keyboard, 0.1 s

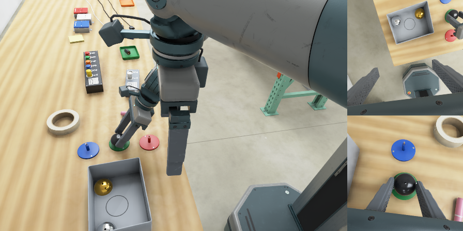R -152 646 564, -51 85 -10, -20 0 98, 53. L 12 337 299, 0 100 0, -10 0 99, 128. Camera 679, 4 69 73, 100 -5 0

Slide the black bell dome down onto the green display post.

R> f2 x10
